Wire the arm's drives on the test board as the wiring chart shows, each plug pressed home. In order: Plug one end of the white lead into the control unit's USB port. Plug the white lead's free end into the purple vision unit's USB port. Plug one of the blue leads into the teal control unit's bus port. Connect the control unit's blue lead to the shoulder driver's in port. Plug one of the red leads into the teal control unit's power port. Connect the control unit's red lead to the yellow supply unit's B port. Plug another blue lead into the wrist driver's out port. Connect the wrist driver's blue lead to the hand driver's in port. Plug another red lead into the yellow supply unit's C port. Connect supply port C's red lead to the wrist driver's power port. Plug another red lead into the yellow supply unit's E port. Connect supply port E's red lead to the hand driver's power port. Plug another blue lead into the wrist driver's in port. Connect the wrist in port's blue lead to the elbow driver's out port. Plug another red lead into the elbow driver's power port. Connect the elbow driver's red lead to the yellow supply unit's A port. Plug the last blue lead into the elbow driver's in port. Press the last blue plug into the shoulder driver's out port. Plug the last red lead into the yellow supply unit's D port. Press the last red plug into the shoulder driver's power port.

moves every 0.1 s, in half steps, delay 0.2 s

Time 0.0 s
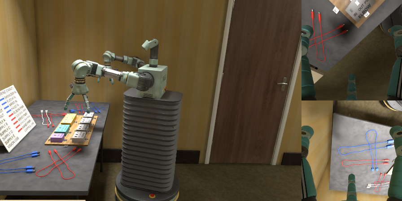C516 R406619813500600500478500402142t500418647i571541647m429541647e472572834 L404614592500600500522500598142t500582647i571459647m429459647e405565661

R502498498 L502498498
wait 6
L502498500
hold
Lt500499500i499501500m501500500
R526494504500512500500 Lt500491500i492505500m508505500
R560490512500532500500 Lt500488500i490506500m510506500
R594486520500552500500 Lt500489500i490505500m510506500
R612484524500562500500 Lt500492500i490505500m509505500
R618484524500566500500 Lt500494500i490505500m510506500
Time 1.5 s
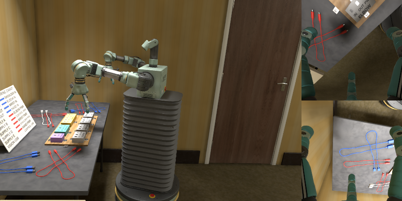C516 R410618813500600500470500404142t500418647i571541647m429541647e476573836 L404615592500600500522500598131t500574647i564463647m436463647e405565661

R620484524500566500500 Lt500495500i491506500m510505500
R618486524500568500500 Lt500495500i491506500m510505500
R618484524500568498500 Lt500493500i490506500m510506500
R618484522498568498500 Lt500492500i490506500m510506500
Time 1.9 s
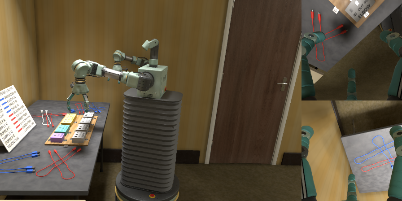C516 R431616818499600500435500424142t500418647i571541647m429541647e494575843 L405614592500600500522500598107t500564647i552470647m448470647e405565661

R620484522498566498500 Lt500491500i491505499m509506499
R620484522500566500500 Lt500492500i496502500m504503500
R618484524500566500500 Lt500492500i497502499m503502499
R616484524500564498500 Lt500492500i498501499
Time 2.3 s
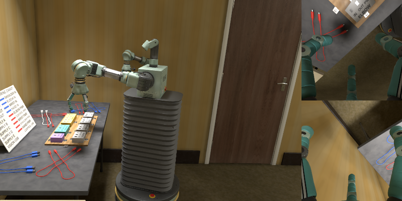C516 R452614822500600500409500459142t500418647i571541647m429541647e515577847 L404614592500600500522500598083t500555647i541477647m460477647e405565661

R610486522498562498500 Lt500497499i493504499m507504498
R598486518500556498500 Lt500486497i481511494m519511494
R582488514500546498500 Lt500495499i495503499m504502499
R558492508500532498500 Lt500487498i490506497m510506497
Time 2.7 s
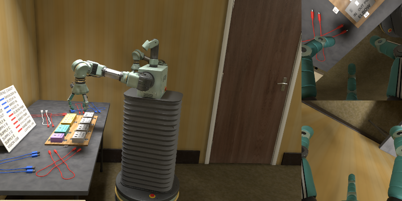C516 R474611827499600500400499499142t500418647i571541647m429541647e536579845 L405614593500600500522500598071t500546647i537479646m464479646e405565661

Lt500505501i511493503m489493503
R510496500 Lt500506500
hold
hold
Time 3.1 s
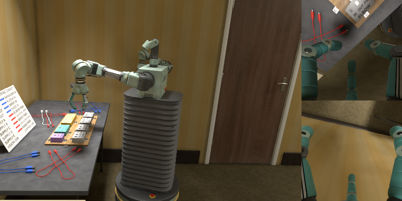C516 R485610829500600500402500522142t500418647i571541647m429541647e548580842 L405614592500600500522500598049t500536645i527485644m473485643e405565661

hold
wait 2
R502496496 L504498496
R502494496
L504498496
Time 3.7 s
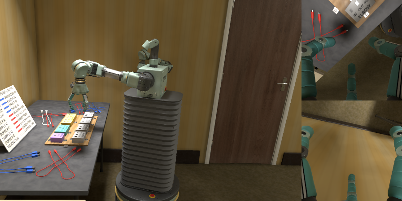C516 R485610829500600500402500522142t500418647i571541647m429541647e548580842 L404614593500600500522500598070t500543645i537478646m463478646e405565661

hold
hold
hold
B500501496
B500504485
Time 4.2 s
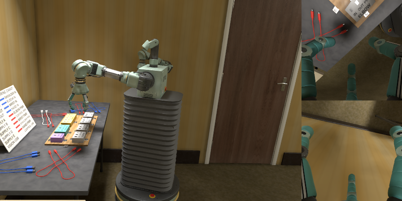C516 R486609829500600500402500522142t500418647i571541647m429541647e548580842 L405614592500600500522500598070t500543645i537478646m463478646e405565661

B500508469
B500511454
B500514443
L502498496 B500516435
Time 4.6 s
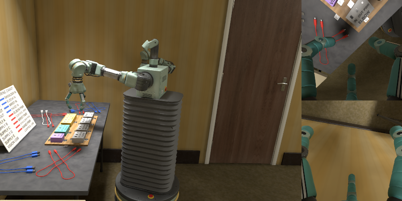C516 R493610828500600500404501528142t500418647i571541647m429541647e554580839 L398614598500600500528500596070t500543645i537478646m463478646e403565664

B500518430
B501518430
B501516435
R500498498 B500513444
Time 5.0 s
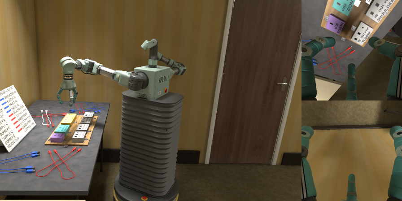C516 R517609823500600500411500546142t500418647i571541647m429541647e577580823 L378614616500600500546500589070t500543645i537478646m463478646e397565680

B500511456
B500507471
B500503486
B499502490
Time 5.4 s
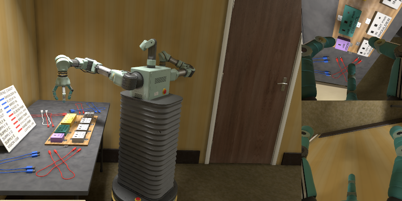C516 R534610816500600500420500559142t500418647i571541647m429541647e596580805 L365614633500600500560500580070t500543645i537478646m463478646e393565695

B498505480
B496509463
B495512449
B494514439
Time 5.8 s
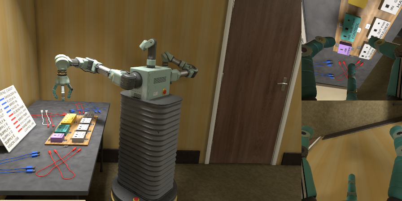C516 R541610814500600499423501564142t500418647i571541647m429541647e601580799 L362614640500600500564500577070t500543645i537478646m463478646e393565699

B493515433
B493516431
B494516433
B494514439
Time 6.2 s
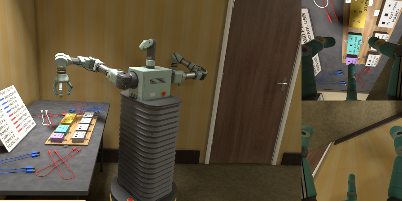C516 R562609799500600500436500577142t500418647i571541647m429541647e618580775 L354614661500600500577500564070t500543645i537478646m463478646e395565713

B495511449
B496508463
B498505479
B499502490
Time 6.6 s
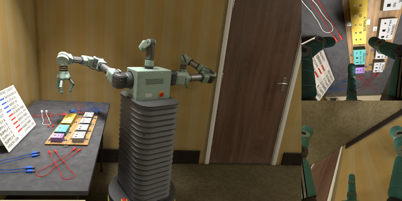C516 R579609782500600500450500587142t500418647i571541647m429541647e630580748 L350614682500600500587500550070t500543645i537478646m463478646e400565727

B497502486
B494505472
B492508456
B490509444
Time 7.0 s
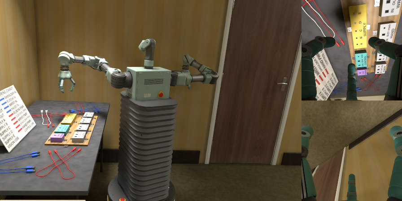C516 R583610778500600499455501589142t500418647i571541647m429541647e633580740 L350614689500600499589500545070t500543645i537478646m463478646e403565731

B488511436
B487512431
B487512431
B488511435
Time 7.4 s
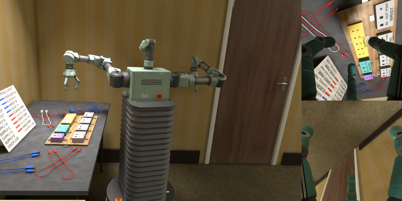C516 R599610756500600500471500596142t500418647i571541647m429541647e640580713 L353614708500600500596500529070t500543645i537478646m463478646e411565741

B490509444
B492507456
B495505471
B498502486
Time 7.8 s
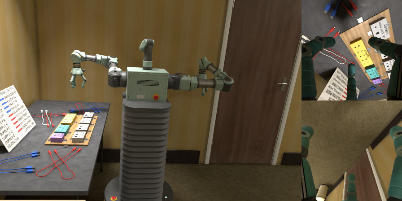C516 R611609731500600500489500599142t500418647i571541647m429541647e644580679 L361614729500600500599500511070t500543645i537478646m463478646e424565751

B500497497
B500492501
B500493501
hold
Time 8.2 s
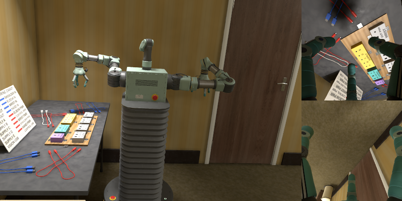C516 R613609726500600500492500600142t500418647i571541647m429541647e644580670 L363614734500600500600500508070t500543645i537478646m463478646e429565753

hold
hold
hold
hold
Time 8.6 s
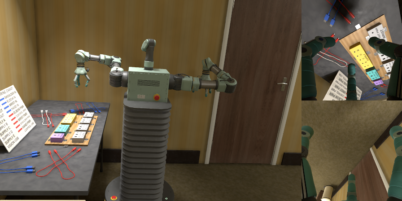C516 R615610726500600500492500600142t500418647i571541647m429541647e646580670 L365614734500600500600500508070t500543645i537478646m463478646e431565753

hold
hold
hold
hold
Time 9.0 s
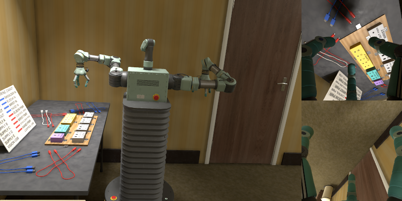C516 R615610726500600500492500600142t500418647i571541647m429541647e645580670 L365614734500600500600500508070t500543645i537478646m463478646e430565753

hold
L466510496506478502500
L432520494514456504500
L400530492520436504500
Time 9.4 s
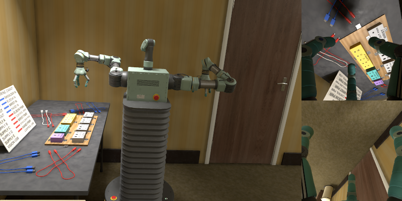C516 R615610726500600500492500600142t500418647i571541647m429541647e646580670 L364614734500600500600500508070t500543645i537478646m463478646e431565753

L388532490524430502500
L384534490526426500500
L384534492528424498500
L384534492528424496500
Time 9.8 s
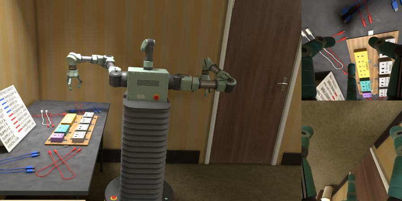C516 R614609726500600500492500600142t500418647i571541647m429541647e646580670 L347620733496599511589498546070t500543645i537478646m463478646e417563750

L384534492530426494500
L384536492530426490500
L386538492532428488500
L392548492532428486500
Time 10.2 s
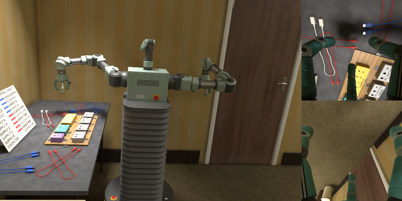C516 R614610726500600500492500600142t500418647i571541647m429541647e645580670 L325626733491596525557484580070t500543645i537478646m463478646e399562741

L402562492532428484500
L422582492534430480500
L444598494534432478500
L468602496532438478500
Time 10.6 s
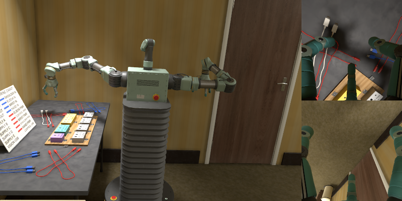C516 R614609726500600500492500600142t500418647i571541647m429541647e646580670 L306636732486591539514463592070t500543645i537478646m463478646e381566728

L486596496528448480500
L496582496518466488500
L500564498
L502538498
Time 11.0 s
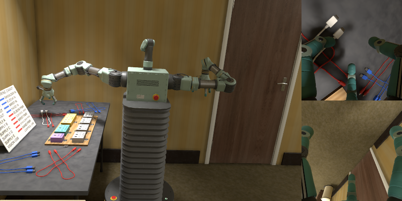C516 R614609726500600500492500600142t500418647i571541647m429541647e646580670 L300655732482585550474447581070t500543645i537478646m463478646e373576719

L502516498
hold
hold
hold
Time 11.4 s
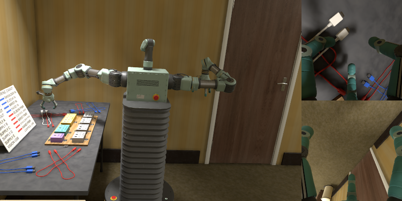C516 R614609726500600500492500600142t500418647i571541647m429541647e646580670 L300662732481584551471446579070t500543645i537478646m463478646e372582718

hold
hold
L502496502
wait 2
L502496498
hold
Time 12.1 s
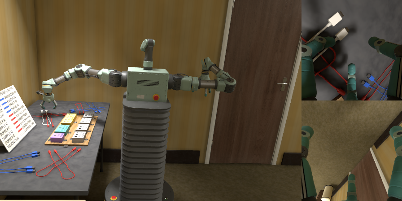C516 R614609726500600500492500600142t500418647i571541647m429541647e646580670 L300662732481584551471446579070t500543645i537478646m463478646e372582718

hold
L492512504508496486500
L482524508514490474500
L480532504514488472500
L486528500510492478500
L494522500506496488500
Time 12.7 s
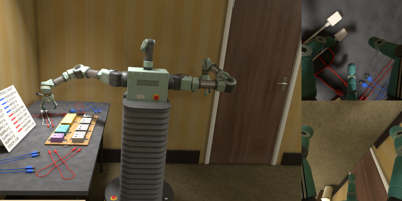C516 R615610726500600500492500600142t500418647i571541647m429541647e646580670 L299664733486583553465445576070t500543645i537478646m463478646e369584714

L498516498
L494510496
L486504492
L480498488
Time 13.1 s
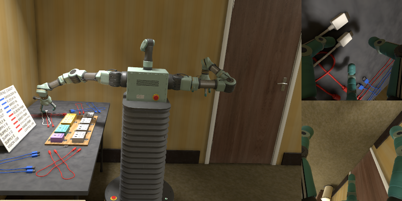C516 R614609726500600500492500600142t500418647i571541647m429541647e646580670 L297669734493582557457446572070t500543645i537478646m463478646e365590706

L480496488
L486496492
hold
hold
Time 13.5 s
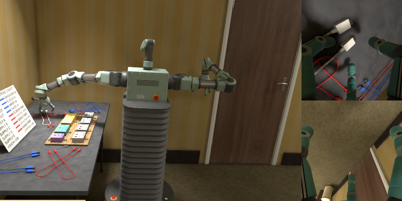C516 R614609726500600500492500600142t500418647i571541647m429541647e646580670 L294670732492582557457446572070t500543645i537478646m463478646e363594701

Lt500496496i497502495m503502495
L502498498t500491492i490506487m510506487e502508504
Lt500488488m510506488e504512506
Lt500489491i491505492m509505492
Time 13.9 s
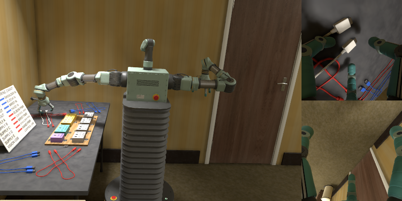C516 R614609726500600500492500600142t500418647i571541647m429541647e646580670 L293670732492582557457446572068t500542644i536479645m464479645e362595699

L502498498i492505497m508505497
Li495503499m505503499
Lt500497500i496503500m504503500
Lt500495500i496503500m504502500
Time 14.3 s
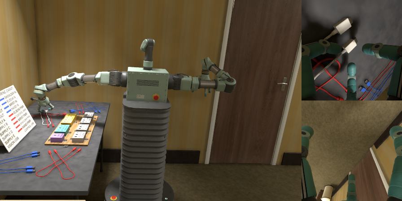C516 R614609726500600500492500600142t500418647i571541647m429541647e646580670 L293670732492582557457446572040t500528633i524486633m476486633e363596700

Lt500493500
Lt500494498i494503497m506503497
Lt500499500i499501500m501501500
Lt500497498i494503497m506504497
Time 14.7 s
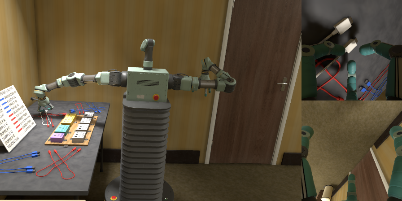C516 R614609726500600500492500600142t500418647i571541647m429541647e646580670 L293670732492582557457446572028t500523633i519489633m481489632e363596700

Lt500491495i487507492m513508492
L502500498498500504500t500499499i498501499m502501499
L502502498496500508500t500503503i506497504m494496504
L504504500496500510500m491495506
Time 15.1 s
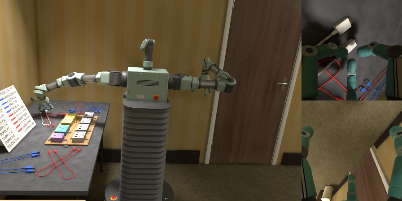C516 R614609726500600500492500600142t500418647i571541647m429541647e646580670 L293670732492582557457446572013t500517630i512493629m489494629e363596700

L504504498494500512500
L504504500494500514500
L504504498494500514500
L504506498494500514500
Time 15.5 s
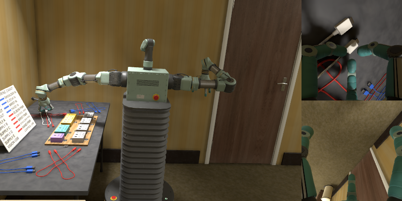C516 R614609726500600500492500600142t500418647i571541647m429541647e646580670 L293671732488583555460445574023t500520633i517491633m484491632e365595705

L504506498494500514500
L504506498496500510500
L504506498498500506500
L502504496
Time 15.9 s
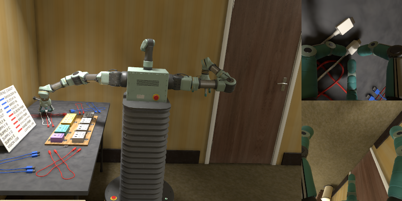C516 R614609726500600500492500600142t500418647i571541647m429541647e646580670 L293673732480583551465445576024t500520633i517490633m483490633e368595711

L500504498
L500504498
L500506498
L502506496
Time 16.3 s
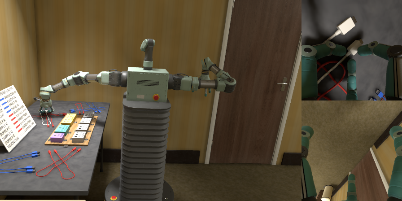C516 R614609726500600500492500600142t500418647i571541647m429541647e646580670 L294674731478583551466445576024t500520633i517490633m483490633e369595713

L502506498
L500504498
hold
L500500498i500499500
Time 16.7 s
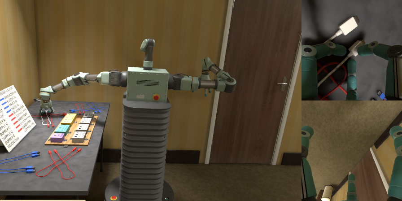C516 R614609726500600500492500600142t500418647i571541647m429541647e646580670 L294676731478583551466445576024t500520633i517490633m483490633e369597712

Lm500499500
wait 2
L500500500498500500500
L500502502
Li500498500
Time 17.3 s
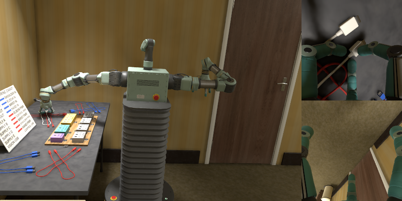C516 R614609726500600500492500600142t500418647i571541647m429541647e646580670 L294676731478583551466445576024t500520633i517491632m483491632e369597712

L500504502m500498500
hold
Lm499498501
Li500499501
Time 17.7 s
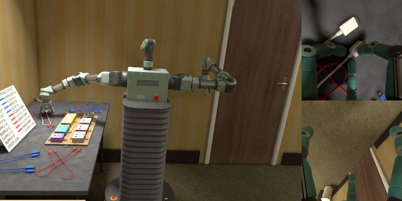C516 R614609726500600500492500600142t500418647i571541647m429541647e646580670 L293676731478584550466446577024t500520633i517490632m483491632e369597712

Lt500495500i497502501m503501501
Lm503502501
Lt500495500i496502501m504502501
Lt500498500i495502500m504502500
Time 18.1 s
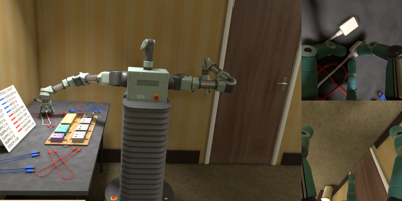C516 R615610726500600500492500600142t500418647i571541647m429541647e646580670 L294676731478584549466446577020t500518633i516491632m484491632e369597712

Lt500501500i495502500m505502500
Li495502500m505502500
Li499500500m502501500
Lt500498499i497501498m503501498
